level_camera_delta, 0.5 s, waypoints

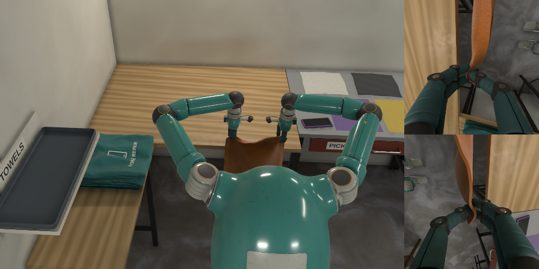R 359 1138 1373, 0 98 19, 4 -19 98, 0, tips 0 -7 146, 12 7 148, -12 5 147. L 141 1137 1387, 1 98 21, -5 21 -98, 0, tips 0 3 145, 12 -11 146, -12 -10 146. Base. Camera 2074, 0 63 78, 100 0 0

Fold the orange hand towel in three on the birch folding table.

R503539523497500500500t500526484i500478488m500478488 L499538521496499501501t500475484i500520491m500518491 B500500500
